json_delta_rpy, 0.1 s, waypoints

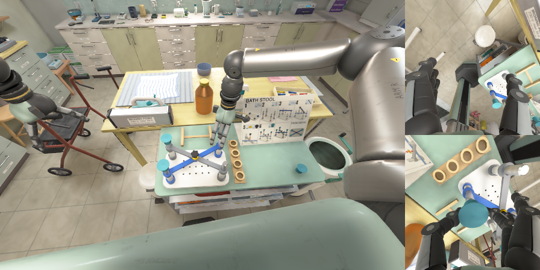R 510 -169 240, -10 5 -99, -83 55 12, 28, tips 0 -24 143, 23 78 145, 0 22 145, -23 77 145. L 517 429 365, -1 0 -100, 65 -76 -1, 126, tips 0 76 145, 23 -74 147, 0 -74 147, -23 -74 147. Base. Camera 129 -11 761, 59 -10 -80, -16 -99 0

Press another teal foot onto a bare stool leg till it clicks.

{"right": {"position": {"x": 0.0, "y": 0.0, "z": -10.0}, "grip": 0.11, "thumb": {"thumb_x": 0.0, "thumb_y": 26.9, "thumb_z": -11.6}, "index": {"index_x": 0.0, "index_y": 0.5, "index_z": -0.2}, "middle": {"middle_x": 0.0, "middle_y": -42.3, "middle_z": -23.0}, "ring": {"ring_x": 0.0, "ring_y": 0.1, "ring_z": -0.1}}, "left": {"position": {"x": -0.1, "y": 0.1, "z": 0.1}}, "base": {"forward": -0.1, "left": -0.1, "turn_left": 0.0}}
